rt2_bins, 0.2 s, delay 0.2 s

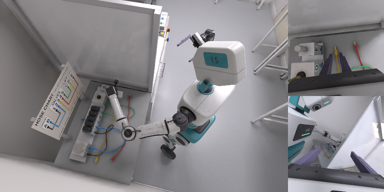R 340 -171 354, 11 99 -7, 92 -8 39, 128. L 574 326 58, 25 -24 -94, -81 -58 -7, 28. Base. Camera 8 609 1243, 30 -33 -89, -72 -69 1

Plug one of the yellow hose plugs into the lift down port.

0 128 128 128 128 128 128 0 132 125 116 128 128 128 198 128 128 128
